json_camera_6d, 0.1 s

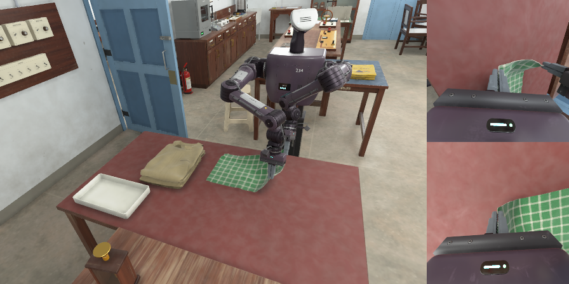R 274 161 1204, -2 94 34, -85 -20 49, 2. L 385 58 1347, -14 99 7, -51 -1 -86, 2. Base. Camera 932, -7 -83 -55
{"right": {"position": [0.274, 0.161, 1.204], "rotation": [-0.529, 0.281, -0.801, -0.848, -0.200, 0.490], "gripper": 0.002}, "left": {"position": [0.385, 0.058, 1.347], "rotation": [0.848, 0.156, -0.506, -0.511, -0.011, -0.859], "gripper": 0.002}, "base": [0.000, 0.000, 0.000]}

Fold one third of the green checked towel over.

{"right": {"position": [0.252, 0.140, 1.192], "rotation": [-0.592, 0.202, -0.780, -0.805, -0.200, 0.559], "gripper": 0.000}, "left": {"position": [0.375, 0.041, 1.324], "rotation": [0.807, 0.146, -0.572, -0.571, -0.054, -0.819], "gripper": 0.000}, "base": [0.000, 0.000, 0.000]}
